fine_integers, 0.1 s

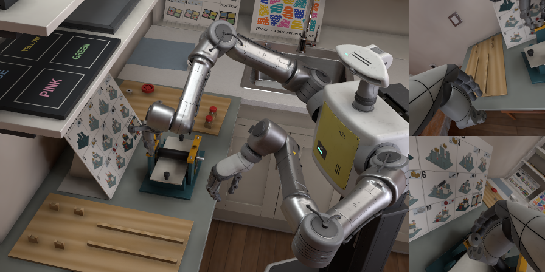R 679 -246 142, 0 -1 -100, -10 -100 1, 30, tips 15 28 134, 26 74 135, 6 73 135, -11 45 64. L 527 60 183, 0 -1 -100, -100 2 0, 30, tips 15 -28 134, 25 -74 135, 7 -73 135, -11 -74 131. Base. Camera 1001 1096 1235, -29 -75 -60, -95 32 6
67914,-24578,14236,31317,-1495,-72,2952,1484,2768,13374,2573,7359,13544,609,7323,13483,-1124,4467,6422,52722,5967,18253,21890,-22441,85,2955,1480,-2770,13411,2540,-7366,13546,702,-7326,13509,-1116,-7404,13128,0,0,0

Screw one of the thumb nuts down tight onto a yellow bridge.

67726,-24598,14263,30735,6543,-97,3143,1481,2655,13376,2573,7397,13542,709,7485,13483,-1124,4367,7022,52607,5921,18308,21905,-22455,76,2949,1466,-2782,13410,2474,-7442,13546,699,-7261,13516,-1112,-7396,13122,9,3,2
